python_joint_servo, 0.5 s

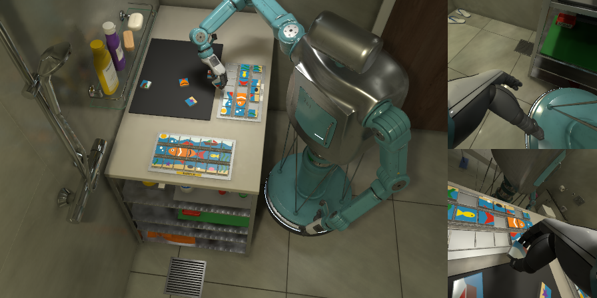R joints 83 103 -96 106 126 -72 -105, 274 -449 863, 0 0 -100, -9 100 0, 36, tips 15 22 124, 21 72 126, 4 73 125. L joints -8 18 -16 68 52 -37 1, 213 190 472, -42 -51 -75, -87 -3 50, 96, tips 15 12 123, 21 -106 124, 4 -106 125. Torso joints 261. Base. Camera 954 572 2219, -31 -44 -84, -82 57 0
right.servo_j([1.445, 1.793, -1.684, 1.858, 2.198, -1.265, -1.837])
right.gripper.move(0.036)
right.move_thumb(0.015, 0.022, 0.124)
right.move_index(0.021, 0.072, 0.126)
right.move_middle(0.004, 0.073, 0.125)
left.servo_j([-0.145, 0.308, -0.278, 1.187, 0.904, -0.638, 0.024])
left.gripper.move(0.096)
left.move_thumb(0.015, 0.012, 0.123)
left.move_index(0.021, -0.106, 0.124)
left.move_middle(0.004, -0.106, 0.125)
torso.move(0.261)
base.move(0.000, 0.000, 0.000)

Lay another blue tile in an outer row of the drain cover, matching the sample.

right.servo_j([1.418, 1.747, -1.651, 1.932, 2.104, -1.426, -2.030])
right.gripper.move(0.021)
right.move_thumb(0.016, 0.032, 0.122)
right.move_index(0.021, 0.065, 0.124)
right.move_middle(0.004, 0.069, 0.124)
